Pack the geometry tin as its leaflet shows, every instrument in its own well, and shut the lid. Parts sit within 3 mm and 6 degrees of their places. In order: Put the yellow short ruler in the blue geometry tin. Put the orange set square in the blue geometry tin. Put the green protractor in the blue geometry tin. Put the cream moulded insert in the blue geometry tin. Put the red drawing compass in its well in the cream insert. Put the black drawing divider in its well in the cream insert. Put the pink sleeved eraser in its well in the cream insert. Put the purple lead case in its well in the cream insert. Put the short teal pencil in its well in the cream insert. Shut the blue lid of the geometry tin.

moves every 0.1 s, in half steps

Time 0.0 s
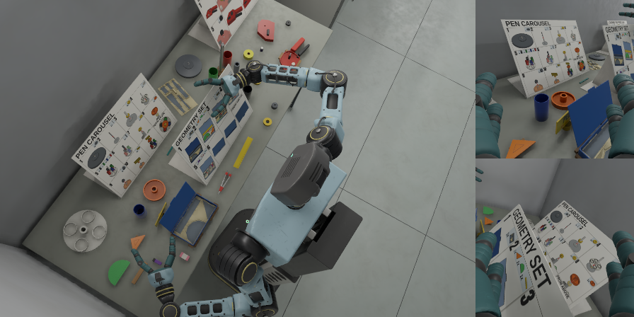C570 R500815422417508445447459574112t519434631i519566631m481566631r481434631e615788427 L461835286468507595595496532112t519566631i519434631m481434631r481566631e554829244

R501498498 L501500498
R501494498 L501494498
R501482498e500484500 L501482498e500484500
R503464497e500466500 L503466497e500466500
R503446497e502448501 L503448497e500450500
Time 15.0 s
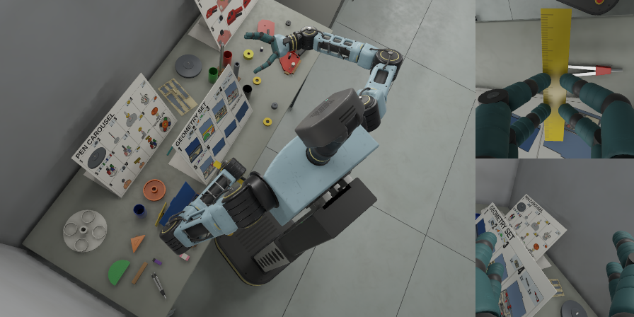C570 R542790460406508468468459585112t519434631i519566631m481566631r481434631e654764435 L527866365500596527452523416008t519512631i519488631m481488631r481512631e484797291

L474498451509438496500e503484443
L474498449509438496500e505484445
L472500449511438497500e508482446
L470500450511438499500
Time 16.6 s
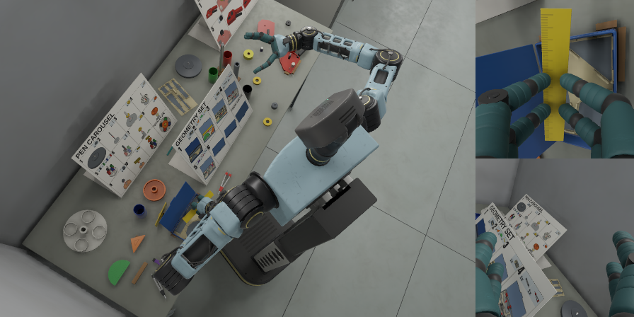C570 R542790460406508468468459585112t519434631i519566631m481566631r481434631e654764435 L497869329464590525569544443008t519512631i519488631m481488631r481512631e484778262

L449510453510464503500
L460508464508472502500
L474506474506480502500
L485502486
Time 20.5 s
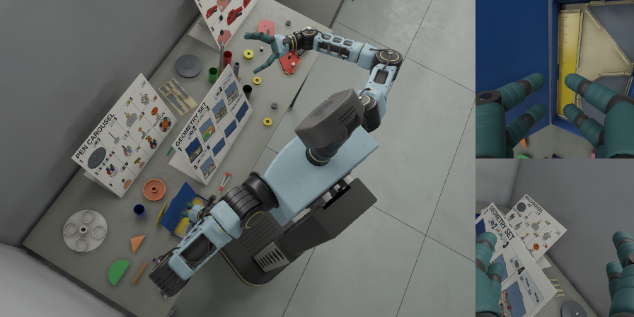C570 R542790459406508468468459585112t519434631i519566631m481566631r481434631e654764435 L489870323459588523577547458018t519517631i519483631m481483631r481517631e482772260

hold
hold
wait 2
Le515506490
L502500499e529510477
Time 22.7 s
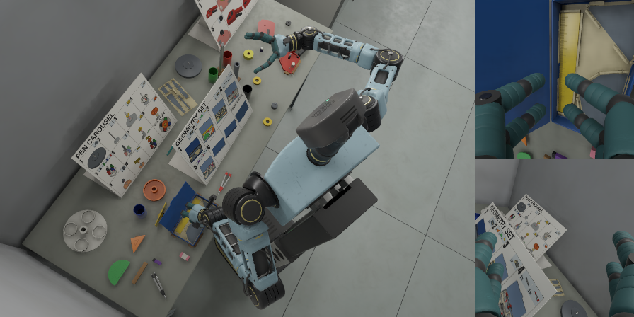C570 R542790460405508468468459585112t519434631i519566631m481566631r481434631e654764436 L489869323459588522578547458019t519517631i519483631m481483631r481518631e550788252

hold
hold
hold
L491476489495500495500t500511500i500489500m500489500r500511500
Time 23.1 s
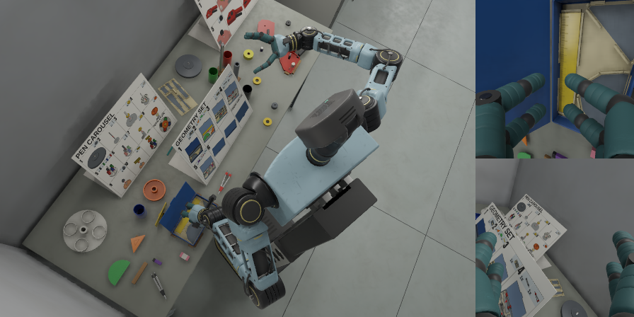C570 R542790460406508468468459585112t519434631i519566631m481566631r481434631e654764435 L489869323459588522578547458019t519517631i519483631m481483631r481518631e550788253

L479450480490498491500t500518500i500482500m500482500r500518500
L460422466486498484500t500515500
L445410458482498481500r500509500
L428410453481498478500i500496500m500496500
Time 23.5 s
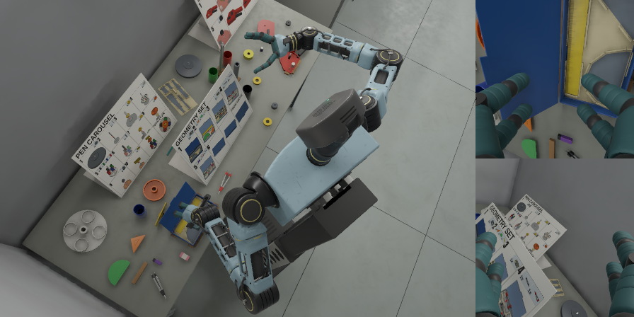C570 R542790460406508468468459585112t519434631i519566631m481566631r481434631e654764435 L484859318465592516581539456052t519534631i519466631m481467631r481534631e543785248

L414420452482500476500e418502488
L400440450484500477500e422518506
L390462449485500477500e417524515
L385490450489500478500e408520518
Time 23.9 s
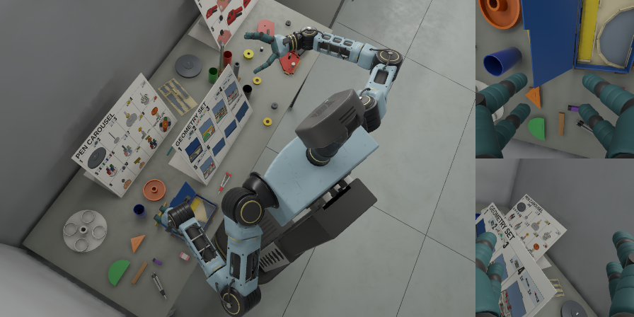C570 R542790459406508468468459585112t519434631i519566631m481566631r481434631e654764436 L469848310478597507585523453054t519535631i519465631m481465631r481535631e530786247

L383514449491500479500
L387538452493500479500
L390554453493500481500
L400566458495500482500
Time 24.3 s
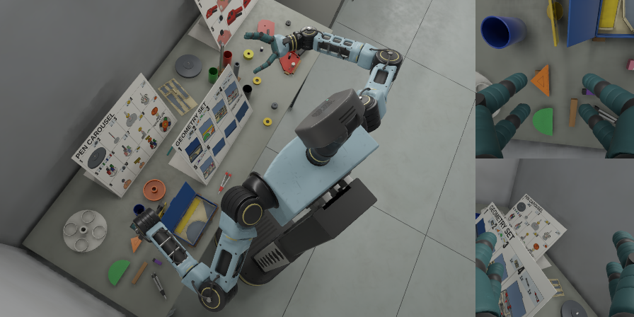C570 R541790459405508468468459585112t519434631i519566631m481566631r481434631e654764435 L451853302491600503587510452054t519535631i519465631m481465631r481535631e513788251

L409570461494500484500
L430562468497498489500
L449550476498498491500
L473530484
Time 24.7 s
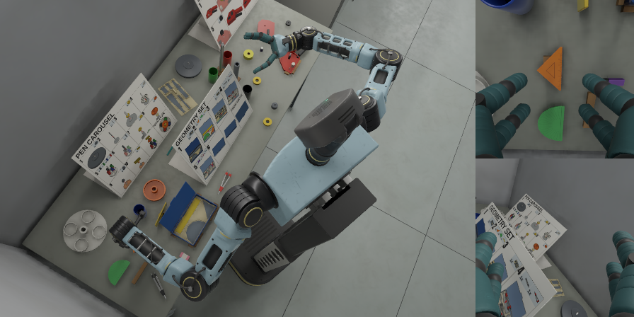C570 R541790459406508468468459585112t519434631i519566631m481566631r481434631e654763435 L437864297500600501588501453054t519535631i519465631m481465631r481535631e501790258

L488514492498500499500
L499504496
hold
hold
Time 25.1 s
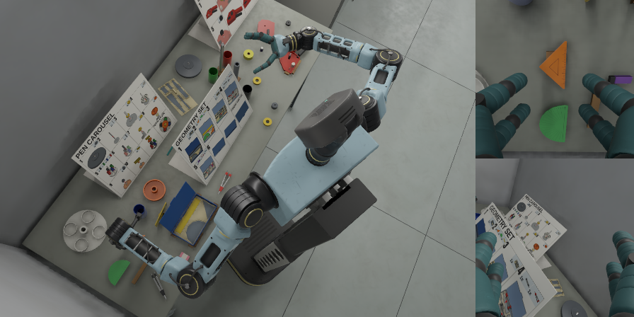C570 R541790459406508468468459585112t519434631i519566631m481566631r481434631e654763435 L436866296500600500588500453054t519535631i519465631m481465631r481535631e500790259

hold
L505522504t500488500i500512500m500512500r500488500
L509546506t500494499i500510499m500510499r500490499
L511568507t500497500i500503500m500503500r500496500
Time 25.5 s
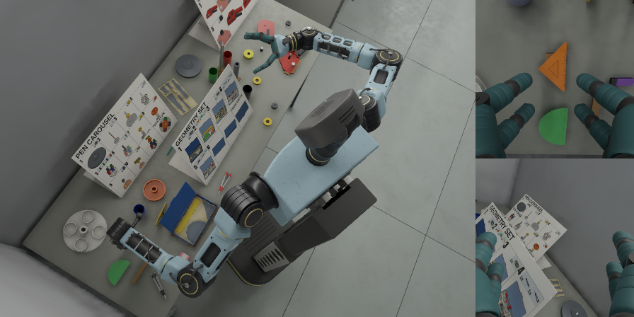C570 R541790459406508468468459585112t519434631i519566631m481566631r481434631e654764435 L436869296500600500588500453039t519528631i519472631m481472631r481528631e500791260

L509574505t500495500i500505500m500505500r500496500
L506566502t500491498i500513497m500513497r500487497
L504552501502500501500t500496500i500504500m500504500r500496500
L502534501t500493498i500510497m500510497r500489497
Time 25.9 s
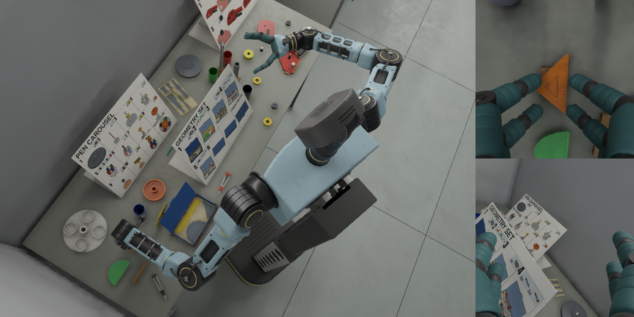C570 R541790459406508468468459585112t519434631i519566631m481566631r481434631e654763435 L437880297500600500588500453025t519522630i519480630m481480630r481519630e499795264

L502522499t500501501i500497501m500497501r500504501
L502512499t500502501r500504501
Li500495502m500495502
Lm500497501
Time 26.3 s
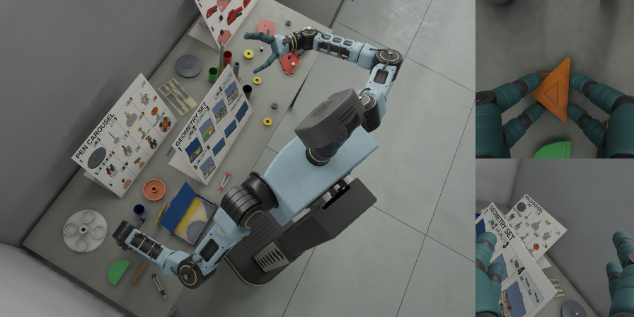C570 R541790459406508468468459585112t519434631i519566631m481566631r481434631e654763435 L437883297500600500588500453028t519523631i519478630m481478630r481522631e499796266

hold
hold
Lt500495500i500505500m500504500r500496500
hold
Lt500495500i500505500m500505500r500495500
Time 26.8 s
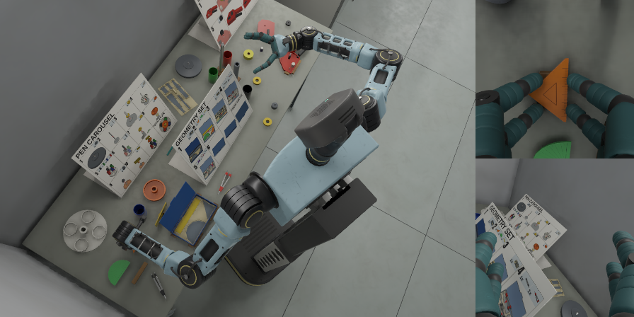C570 R541790459406508468468459585112t519434631i519566631m481566631r481434631e654763435 L437883297500600500588500453021t519519631i519481631m481480631r481519631e499796266

Lt500495500i500505500m500504500r500496500
Lt500495500i500505500m500504500r500495500
Lt500501500i500505500m500505500r500501500
Lt500502500i500505500m500505500
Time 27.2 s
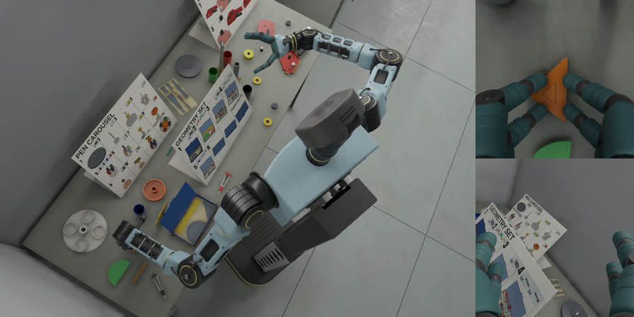C570 R542790459406508468468459585112t519434631i519566631m481566631r481434631e654763435 L437883297500600500588500453015t519516631i519485632m481484631r481518631e499796266

Li500501500m500505500r500502500
L502502499t500499500i500502499m500501500r500499500
Lt500496499i500506498m500505498r500494499
Lt500493498i500511496m500510496r500489497
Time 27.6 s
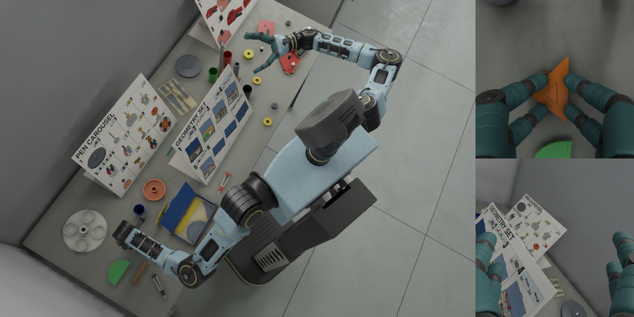C570 R541790460406508468468459585112t519434631i519566631m481566631r481434631e654763435 L437883297500600500588500453014t519516631i519486631m481485631r481518631e499796266

Lt500491497i500515494m500513494r500486495
Lt500494498i500513495m500512495r500490496
L502506499i500513495m500512495r500490496
L502510499
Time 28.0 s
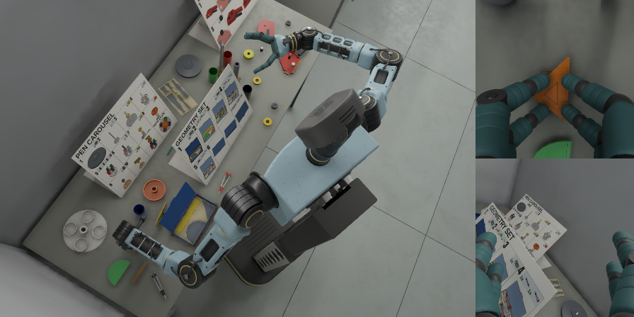C570 R542790459406508468468459585112t519434631i519566631m481566631r481434631e654763435 L437883297500600500588500453010t519514630i519488631m481487631r481515630e499796266

L502512499
L502510499
L502500499
L502484499
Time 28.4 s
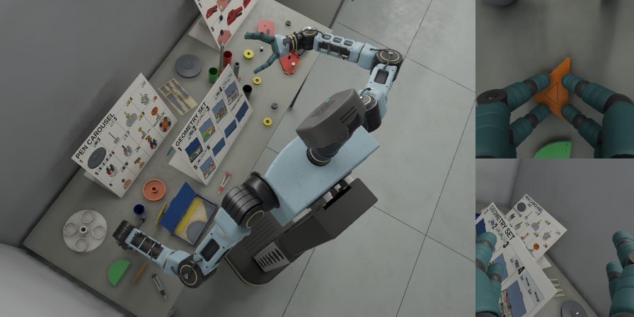C570 R542790460406508468468459585112t519434631i519566631m481566631r481434631e654764436 L437883297500600500588500453010t518514630i519488631m481487631r481515630e499796266

L504452499500504500500
L510418503502510501500
L524392511506526502500
L538380521508542502500
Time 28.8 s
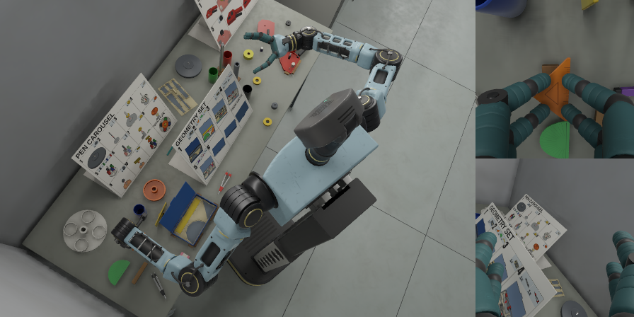C570 R541790459406508468468459585112t519434631i519566631m481566631r481434631e654763435 L439870298499600502584502446010t518515631i519488631m481487630r481515630e501792260

L548376528510554501500
L553376533513562499500
L562384538513570497500
L573394543515578498500
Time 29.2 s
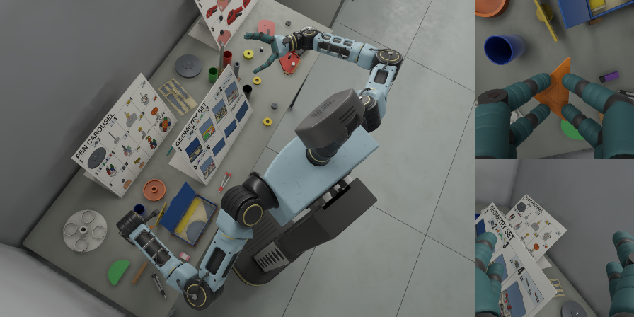C570 R541790459406508468468459585112t519434631i519566631m481566631r481434631e654764435 L448850304500600509560507420010t518515631i519489631m481487630r481515630e505784251

L587418547515586498500
L599444548516592496500
L609476550514596495500e524498490
L614500552514598495500e520506495
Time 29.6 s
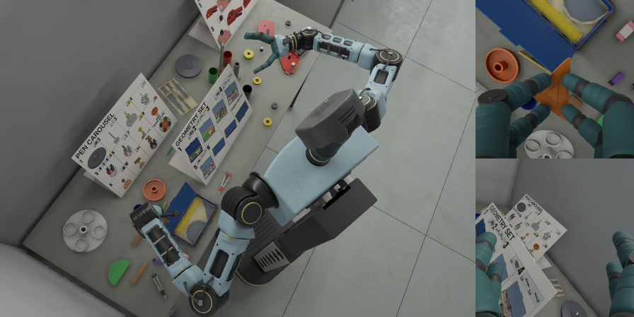C570 R542790459406508468468459585112t519434631i519566631m481566631r481434631e654764435 L464841313507599515513514402010t518515631i519489631m481487630r481515630e509780247

L618524553514598495500
L618540553514596495500
L615554550516596496500
L612562547516594494500
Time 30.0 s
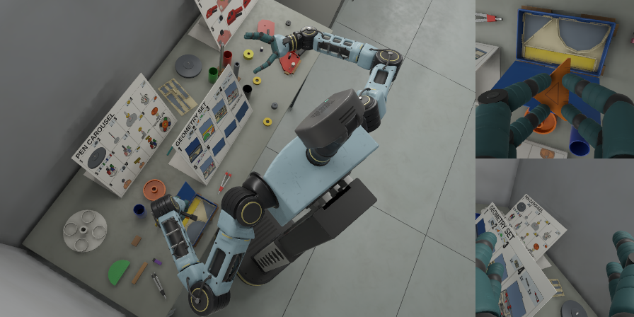C570 R541790460406508468468459585112t519434631i519566631m481566631r481434631e654764436 L483848322517597515460521411010t518515631i519489631m481487630r481515630e509780247

L606570544516594494500
L597576539516594494500
L585582531518592495500e458526538
L572584526518588495500e472536542
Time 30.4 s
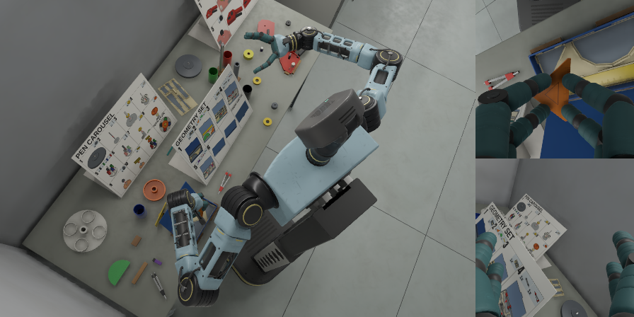C570 R541790460406508468468459585112t519434631i519566631m481566631r481434631e654764435 L498861328528595512422529445009t518515631i519489631m481487630r481515630e501782251

L553576519518572497500
L538562512516556496500
L521538506511534499500
L510518501
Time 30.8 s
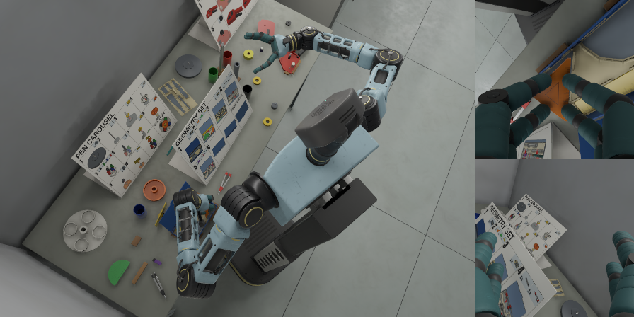C570 R542790460405508468468459585112t519434631i519566631m481566631r481434631e654763435 L504870331533594510410534473009t518515631i519489631m481487630r481515630e499787256

hold
hold
hold
L496520499
L494540500
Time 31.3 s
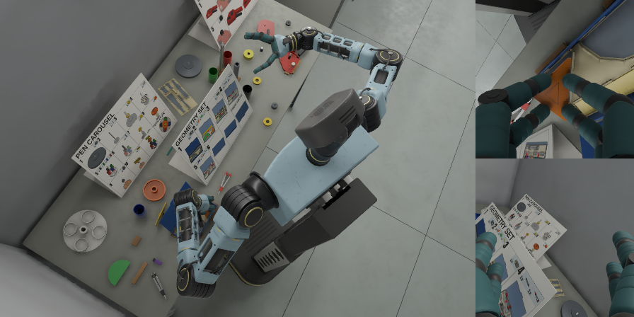C570 R542790460406508468468459585112t519434631i519566631m481566631r481434631e654764435 L504871331532594510409534475009t518515631i519489631m481487630r481515630e499788257

L494552500501500498500
L498548501
L500538500500500500500
L501526498
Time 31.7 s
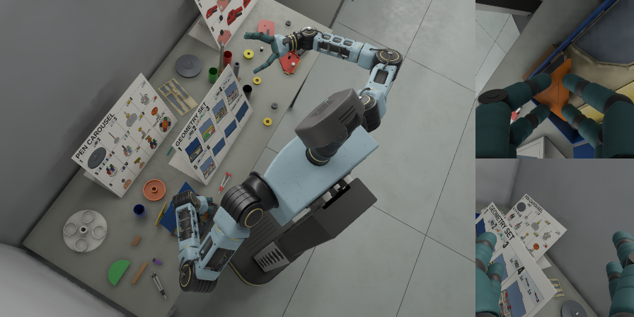C570 R541790460406508468468459585112t519434631i519566631m481566631r481434631e654764435 L503880331533594510410535475009t518515631i519489631m481487630r481515630e501792260

L501514498
hold
hold
L501500498
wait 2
Lt500494497i500509495m500510496r500490496
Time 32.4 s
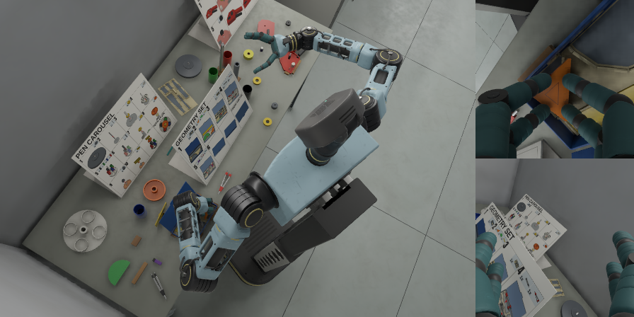C570 R542790460406508468468459585112t519434631i519566631m481566631r481434631e654764435 L503881331533594510410534474010t518515631i519489631m481487630r481515630e501793261

Lt500498499i500502498m500503498r500496498
Lt500502500i500495500m500496500r500502500
Lt500504501i500492501m500493501r500504501
Li500491501m500493501
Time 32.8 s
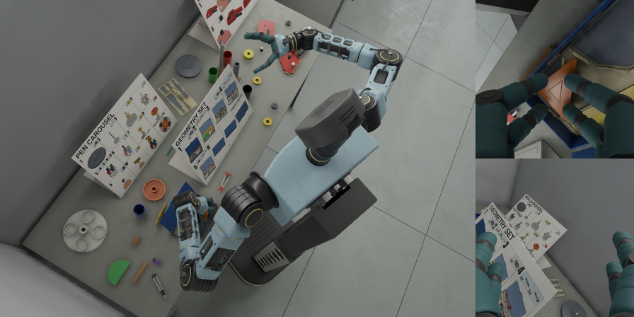C570 R542790460406508468468459585112t519434631i519566631m481566631r481434631e654764435 L503881331533594510410534474017t518518631i519484631m481483630r481517631e501793261

Li500495501m500496501
Lt500501500
hold
L504500499502500492500
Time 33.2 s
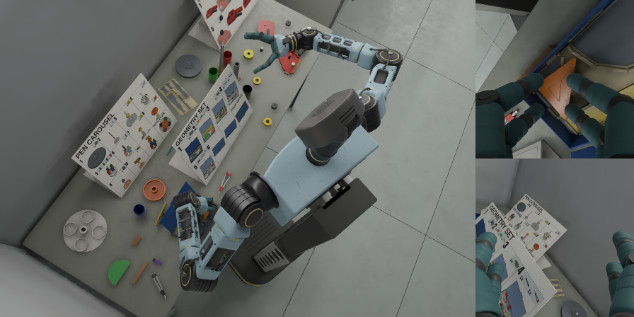C570 R542790460406508468468459585112t519434631i519566631m481566631r481434631e654764435 L503881331533594510410534475021t518519631i519481631m481481631r481519631e501793261

L508498502506500479500
L514496504508498469500
L517496505509498467500
L515496504507500475500
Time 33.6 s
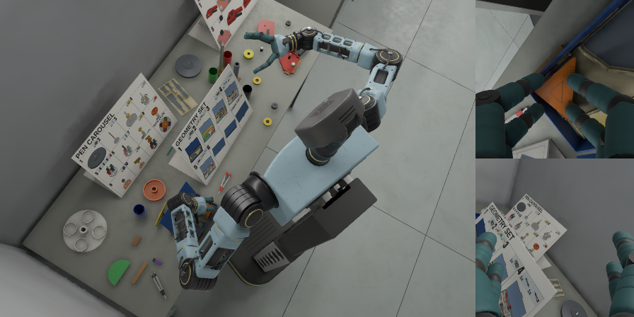C570 R541790459406508468468459585112t519434631i519566631m481566631r481434631e654764435 L505880332547587514416549476022t518519631i519481631m481481631r481520631e501793262

L512498503504500485500
L508496500
L502488499
L503470497
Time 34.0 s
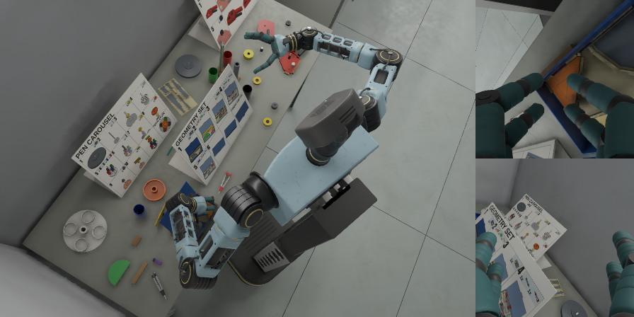C570 R542790460406508468468459585112t519434631i519566631m481566631r481434631e654764435 L507879333551585515419553476022t518519631i519481631m481481631r481519631e501794262

L506452493
L508442492
L510444492
L510458494e497480482
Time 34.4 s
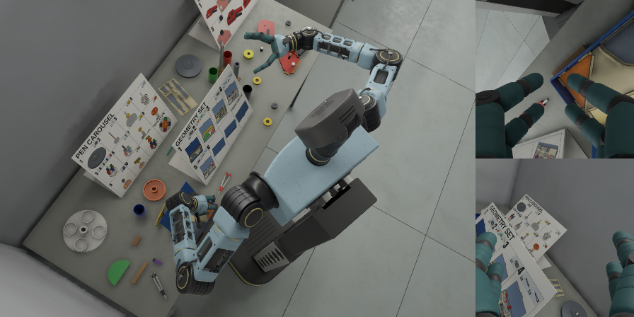C570 R542790459406508468468459585112t519434631i519566631m481566631r481434631e654764435 L508871332551585515418553476022t518519631i519481631m481481631r481519631e499789259

L507474498
hold
hold
L501500498
hold
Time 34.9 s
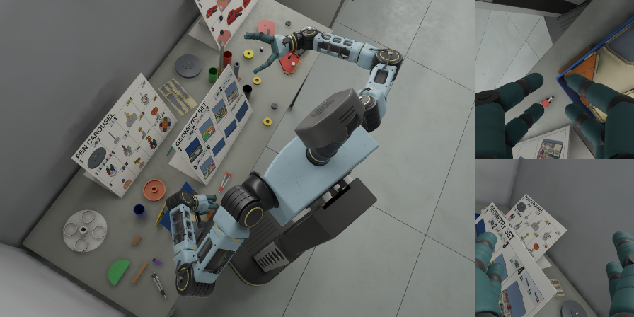C570 R542790460406508468468459585112t519434631i519566631m481566631r481434631e654764435 L508868332551585515419553476022t518519631i519481631m481481631r481519631e499788257

hold
Le529520500
Le558538501
Le581552508
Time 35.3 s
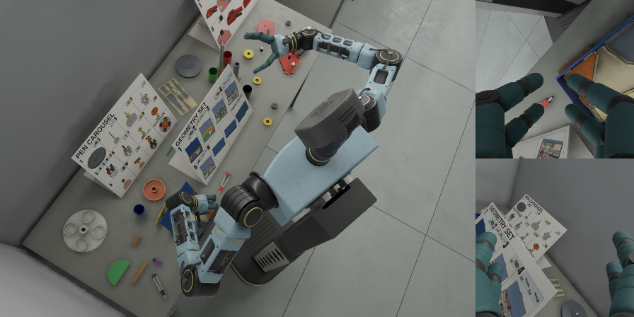C570 R541790459406508468468459585112t519434631i519566631m481566631r481434631e654764435 L508868332551584515419554477022t518519631i519481631m481481631r481519631e502790257

Le589554514
Le593554523
Le580544526
hold
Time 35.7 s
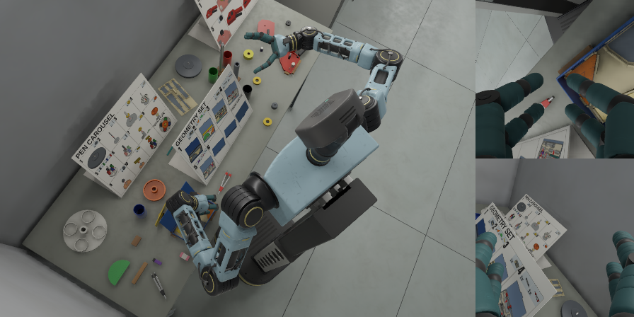C570 R542790460406508468468459585112t519434631i519566631m481566631r481434631e654764435 L508868332551584515419554476022t518519631i519481631m481481631r481519631e517799260

L501500498
hold
hold
L479480484499482504500t500507500i500493500m500493500r500507500
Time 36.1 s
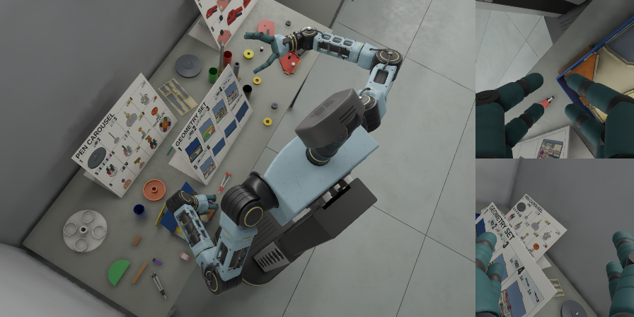C570 R541790460406508468468459585112t519434631i519566631m481566631r481434631e654764435 L508868332551585515419553476023t518520631i519481631m481480631r481520631e519800261

L460458471497464510500t500519500i500481500m500481500r500519500e532478467
L436436453494442513500t500526500i500473500m500474500r500526500e550466454
L421426441493428517500e562464457
L408424433489418518500e564466464
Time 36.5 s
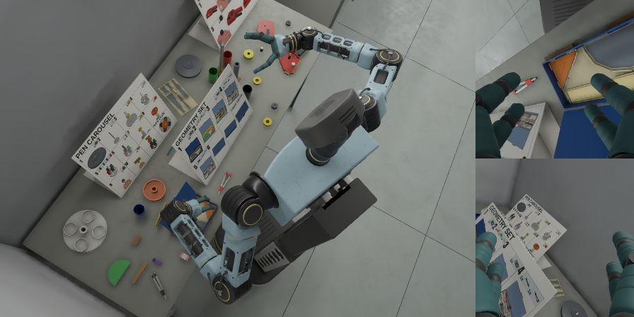C570 R542790459406508468468459585112t519434631i519566631m481566631r481434631e654764435 L498858325538589527427546449073t518545631i519456632m481457632r481543632e526795255

L403426430487414517500e560474477
L400432427484414514500e549484488
L396442426484414512500
L393456421483414510500m500499500
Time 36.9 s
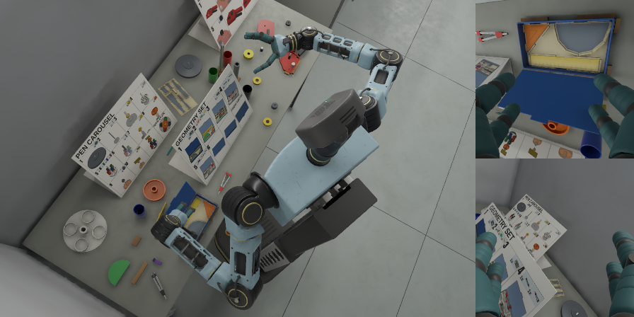C570 R542790460406508468468459585112t519434631i519566631m481566631r481434631e654764435 L480848313516593532457536417077t518547631i519453631m481454631r481546631e535792252

L392472419481416509500
L390490416479418507500
L389508414480420505500
L388522416481420501500
